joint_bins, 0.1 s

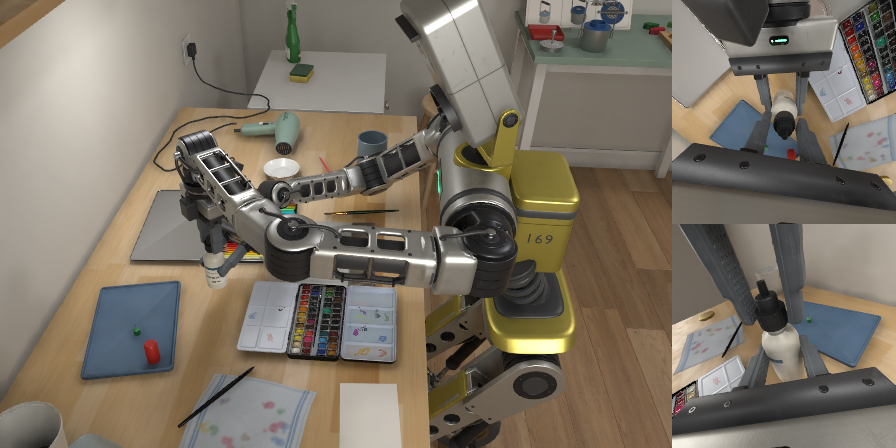R joints 42 22 -48 92 -112 36 -24, 548 47 101, 46 83 -31, 87 -49 0, 41. L joints 93 8 -82 57 88 -100 93, 548 46 162, 0 1 -100, -70 71 1, 35. Torso joints 302. Base. Camera 202 998 944, 8 -80 -60, -99 -10 0

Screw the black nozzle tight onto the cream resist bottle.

128 128 128 128 128 128 128 69 128 127 129 127 128 127 135 49 128 128 128 128
